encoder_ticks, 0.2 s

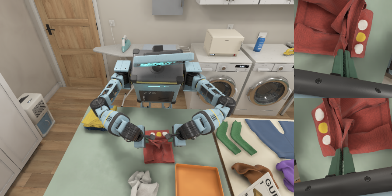R joints 116 18 -76 71 113 -100 -34, 525 -47 84, -43 31 -85, 90 8 -42, 5. L joints 121 30 -84 83 120 -90 -26, 512 91 86, -36 -37 -86, -91 -8 42, 3. Torso joints 343. Base. Camera 1117 8 869, -78 -6 -62, -7 100 -1
3369,2256,1186,2853,3336,908,1663,5,3426,2391,1088,2992,3411,1023,1749,3,343,0,0,2048

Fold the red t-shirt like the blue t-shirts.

3355,2207,1172,2733,3335,879,1602,7,3409,2357,1065,2898,3428,999,1695,6,344,0,0,2048
